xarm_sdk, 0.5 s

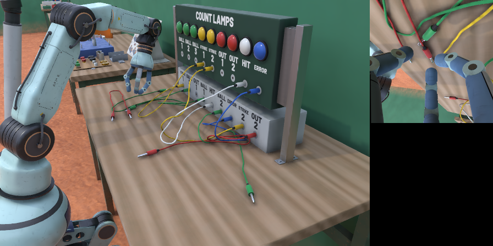R 385 194 81, -37 -23 -90, 62 -78 -5, 27, tips 0 -36 146, 12 7 147, -13 7 146. Base. Camera 113 -923 473, 35 83 -43, 91 -41 -3
arm.set_servo_cartesian([385.4, 193.8, 80.5, -176.7, 25.5, 40.1])
arm.set_gripper_position(162)
arm.move_thumb(0.0, -36.0, 146.5)
arm.move_index(11.7, 7.3, 146.7)
arm.move_middle(-12.8, 7.5, 146.2)
base.move(0.0, 0.0, 0.0)

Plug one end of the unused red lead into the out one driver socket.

arm.set_servo_cartesian([375.1, 184.1, 97.5, -176.2, 25.6, 52.4])
arm.set_gripper_position(164)
arm.move_thumb(0.0, -36.6, 146.4)
arm.move_index(11.5, 7.1, 146.5)
arm.move_middle(-13.0, 7.5, 146.2)
base.move(0.1, 0.0, 0.0)
